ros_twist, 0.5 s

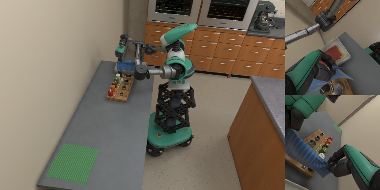R 551 -43 193, 16 17 -97, -1 99 17, 1, tips 15 34 125, 24 51 126, 5 50 126, -10 43 56, -22 42 51. L 368 -48 198, 4 17 -98, -1 98 17, 0, tips 14 -42 122, 24 -55 125, 6 -55 124, -10 -43 56, -22 -42 51. Base. Camera 213 1695 1190, 4 -78 -62, -99 -11 7

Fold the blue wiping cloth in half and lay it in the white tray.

right_twist: {linear: {x: 0.000, y: -0.024, z: -0.079}, angular: {x: 0.06, y: 0.00, z: 0.00}}
right_gripper: {position: 0.000}
right_thumb: {thumb_x: 0.000, thumb_y: 0.000, thumb_z: 0.000}
right_index: {index_x: 0.000, index_y: 0.000, index_z: 0.000}
right_middle: {middle_x: 0.000, middle_y: 0.000, middle_z: 0.000}
right_ring: {ring_x: 0.000, ring_y: 0.000, ring_z: 0.000}
right_little: {little_x: 0.000, little_y: 0.000, little_z: 0.000}
left_twist: {linear: {x: 0.001, y: -0.025, z: -0.079}, angular: {x: 0.06, y: 0.01, z: 0.00}}
left_gripper: {position: 0.000}
left_thumb: {thumb_x: 0.000, thumb_y: 0.000, thumb_z: 0.000}
left_index: {index_x: 0.000, index_y: 0.000, index_z: 0.000}
left_middle: {middle_x: 0.000, middle_y: 0.000, middle_z: 0.000}
left_ring: {ring_x: 0.000, ring_y: 0.000, ring_z: 0.000}
left_little: {little_x: 0.000, little_y: 0.000, little_z: 0.000}
cmd_vel: {linear: {x: 0.000, y: 0.000}, angular: {z: 0.000}}
